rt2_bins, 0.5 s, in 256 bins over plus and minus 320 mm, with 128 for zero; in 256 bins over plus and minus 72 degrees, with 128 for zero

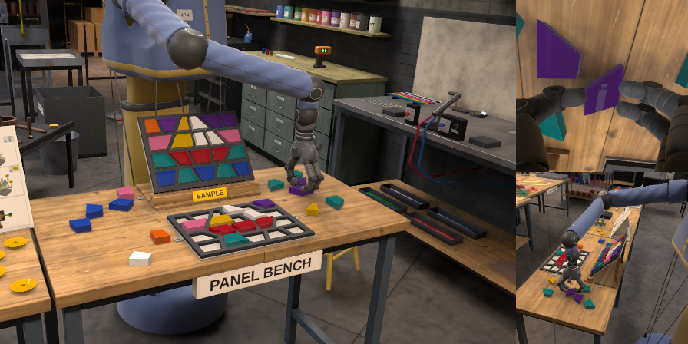R 772 20 21, 3 0 -100, 99 -11 3, 39, tips 0 -32 159, 15 30 160, -15 30 160. Base. Camera 1917 -1290 693, -68 65 -34, 68 74 6

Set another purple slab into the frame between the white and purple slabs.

0 128 124 141 128 128 142 215 128 129 128 128 128 128 128 127 128 128 128 128
